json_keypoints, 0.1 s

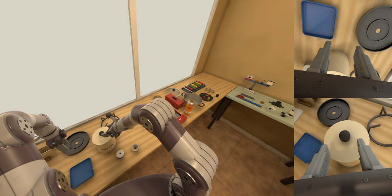R 440 160 229, 35 68 -65, 89 -46 -1, 56. L 400 401 219, -1 0 -100, 92 39 0, 46. Base. Camera 26 -17 809, 75 -17 -63, -22 -98 0
{"right": {"points": [398.8, 78.8, 306.9, 406.7, 177.8, 229.7, 474.1, 142.8, 229.1]}, "left": {"points": [400.3, 400.7, 339.1, 430.2, 413.4, 218.9, 369.2, 387.9, 219.3]}, "base": [0.0, 0.0, 0.000]}

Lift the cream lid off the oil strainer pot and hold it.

{"right": {"points": [398.6, 78.6, 306.9, 406.6, 177.7, 229.6, 474.0, 142.7, 229.0]}, "left": {"points": [400.3, 400.6, 339.2, 430.2, 413.3, 219.0, 369.1, 387.8, 219.4]}, "base": [-0.1, -0.1, 0.000]}
